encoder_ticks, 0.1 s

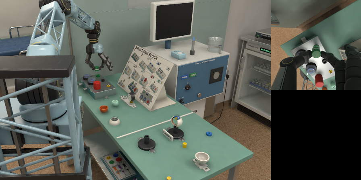R joints -5 63 -24 61 23 60 76, 929 -105 119, 1 -4 -100, -8 -100 4, 21, tips 0 -23 174, 30 99 175, 0 22 177, -30 99 175. Torso joints 618. Base. Camera -779 -287 790, 89 -4 -45, -5 -100 0
1988,2767,1772,2739,2306,2725,2918,21,0,-23,174,30,99,175,0,22,177,-30,99,175,618,0,0,2048

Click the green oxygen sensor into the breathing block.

1986,2766,1772,2750,2306,2713,2917,7,0,10,157,30,99,175,0,-30,145,-30,99,175,618,0,0,2048
